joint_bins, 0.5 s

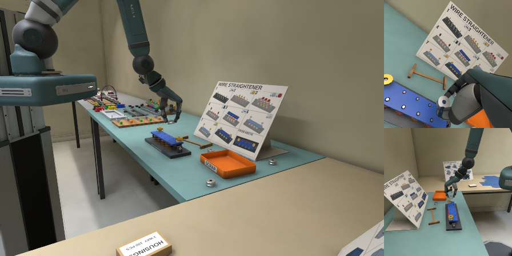R joints -32 31 137 -23 5, 406 242 132, -7 2 -100, 88 47 -5, 12, tips 15 28 124, 15 65 125, 6 45 62. Torso joints 730. Base. Camera 631 -688 331, -15 96 -24, 99 15 0

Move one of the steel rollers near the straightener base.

137 130 129 126 132 0 128 128 128 128 128 128 128 128 128 128 128 128 128
